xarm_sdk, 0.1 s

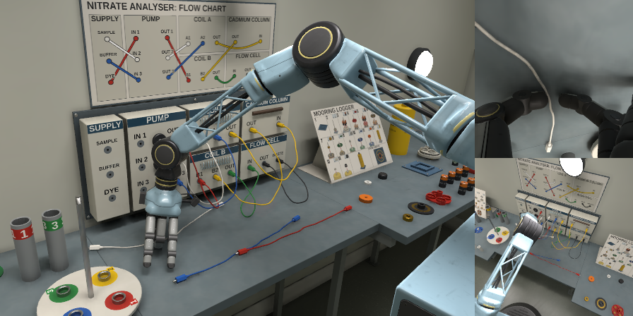R 853 200 6, 4 18 -98, -86 50 6, 15, tips 0 -21 158, 30 125 157, 0 17 160, -30 124 157. Base. Camera 13 701 652, 67 -65 -37, -68 -73 3
arm.set_servo_cartesian([852.8, 200.4, 5.5, 176.4, 10.3, -120.7])
arm.set_gripper_position(83)
arm.move_thumb(0.0, -20.9, 158.1)
arm.move_index(30.3, 124.7, 156.9)
arm.move_middle(0.0, 17.2, 160.1)
arm.move_ring(-30.3, 124.2, 156.9)
base.move(0.0, 0.0, 0.0)

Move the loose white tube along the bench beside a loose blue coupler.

arm.set_servo_cartesian([851.8, 200.4, 3.5, 176.9, 10.3, -120.7])
arm.set_gripper_position(29)
arm.move_thumb(0.0, -16.4, 158.2)
arm.move_index(30.3, 124.5, 157.2)
arm.move_middle(0.0, 12.1, 160.1)
arm.move_ring(-30.3, 124.3, 156.8)
base.move(0.1, 0.0, 0.0)
